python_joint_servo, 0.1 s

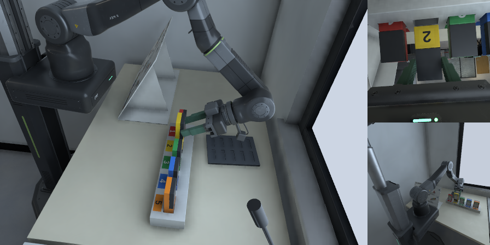R joints 8 76 53 -12 112 -11, 512 -173 131, -88 -7 -47, 8 -100 0, 49. Torso joints 536. Base. Camera 593 -806 675, -11 76 -64, 98 19 5
arm.servo_j([0.142, 1.318, 0.931, -0.213, 1.951, -0.191])
arm.gripper.move(0.049)
torso.move(0.536)
base.move(0.000, 0.000, 0.000)

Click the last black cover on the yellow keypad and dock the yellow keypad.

arm.servo_j([0.143, 1.324, 0.928, -0.214, 1.950, -0.191])
arm.gripper.move(0.039)
